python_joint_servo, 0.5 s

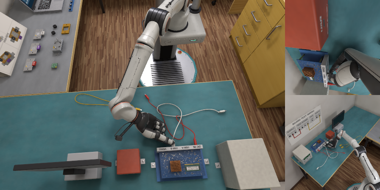R joints 29 67 46 23 92 53, 835 -149 50, 53 85 -7, -15 1 -99, 0, tips 19 54 176, 23 77 178, 9 64 89, -15 62 79, -31 59 72. Torso joints 465. Base. Camera 961 -253 841, -44 -1 -90, 7 100 -4
arm.servo_j([0.506, 1.174, 0.806, 0.406, 1.609, 0.920])
arm.gripper.move(0.000)
arm.move_thumb(0.019, 0.054, 0.176)
arm.move_index(0.023, 0.077, 0.178)
arm.move_middle(0.009, 0.064, 0.089)
arm.move_ring(-0.015, 0.062, 0.079)
arm.move_little(-0.031, 0.059, 0.072)
torso.move(0.465)
base.move(0.000, 0.000, 0.000)

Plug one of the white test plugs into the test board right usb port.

arm.servo_j([0.495, 1.207, 0.740, 0.403, 1.620, 0.947])
arm.move_thumb(0.024, 0.083, 0.165)
arm.move_index(0.029, 0.048, 0.166)
arm.move_ring(-0.015, 0.061, 0.079)
